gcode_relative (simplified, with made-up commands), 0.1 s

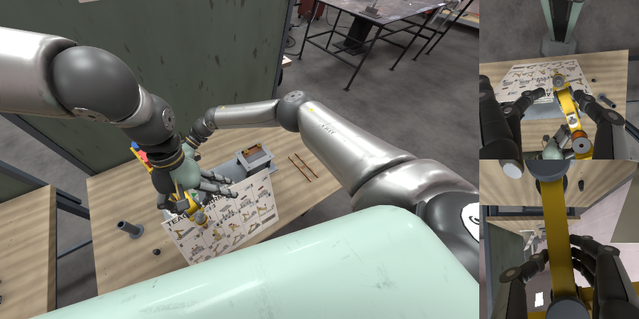R 508 157 258, -44 79 -43, -87 -49 1, 28, tips 0 -22 144, 23 23 147, 0 24 147, -23 25 147. L 296 48 423, -24 -4 -97, -8 100 -2, 46, tips 0 33 145, 23 -102 129, 0 -31 147, -23 -102 130. Base. Camera 123 -21 835, 54 -16 -83, -28 -96 0

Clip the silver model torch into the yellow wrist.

T1 G91 G1 X0.3 Y0.4 Z0.1 A0.0 B0.0 C0.0 S13.3
T2 G91 G1 X0.0 Y0.0 Z0.0 A0.0 B0.0 C0.0 S46.3
